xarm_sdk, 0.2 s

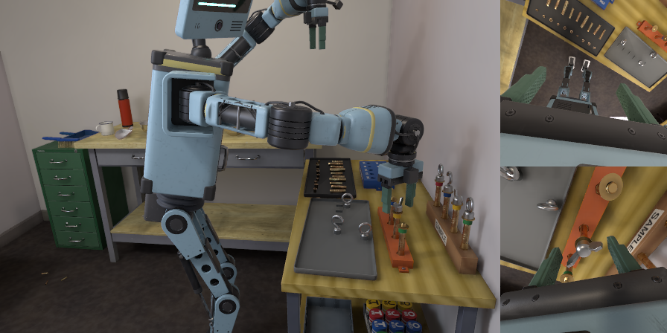R 540 -458 121, 0 0 -100, 95 32 0, 71. L 453 26 537, 1 0 -100, 0 -100 0, 110. Base. Camera 71 -1334 558, 8 95 -31, 99 -10 -6
right.set_servo_cartesian([540.2, -458.1, 120.7, -179.8, 0.1, 108.6])
right.set_gripper_position(546)
left.set_servo_cartesian([453.0, 26.4, 536.7, -179.9, -0.5, 0.0])
left.set_gripper_position(850)
base.move(0.0, 0.0, 0.0)

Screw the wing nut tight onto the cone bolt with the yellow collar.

right.set_servo_cartesian([539.9, -458.1, 120.3, -179.7, -0.4, 135.9])
left.set_servo_cartesian([453.3, 26.3, 536.3, -179.9, -0.5, 0.0])
base.move(-0.1, 0.1, 0.0)
